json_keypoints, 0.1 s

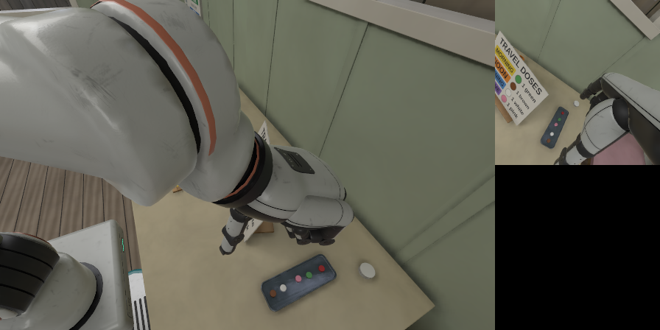R 498 -158 304, 0 0 -100, 100 0 0, 99, tips 21 -16 175, 21 148 176, 9 62 106, -14 57 94, -31 55 85. Base. Camera 368 -295 625, 32 61 -72, 90 -44 4
{"arm": {"points": [498.2, -158.3, 423.5, 438.4, -158.3, 303.6, 557.8, -158.4, 303.5], "thumb": [21.4, -15.8, 175.2], "index": [21.5, 148.2, 175.9], "middle": [9.2, 61.5, 105.8], "ring": [-14.3, 57.0, 93.8], "little": [-30.5, 55.4, 85.2]}, "base": [0.0, 0.0, 0.000]}

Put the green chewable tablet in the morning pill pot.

{"arm": {"points": [501.4, -159.7, 417.3, 446.1, -160.7, 297.4, 556.6, -158.8, 297.3], "thumb": [21.4, -9.8, 176.2], "index": [21.5, 135.2, 177.9], "middle": [9.2, 61.5, 105.7], "ring": [-14.3, 57.5, 94.3], "little": [-29.5, 55.1, 85.2]}, "base": [0.0, -0.1, 0.000]}
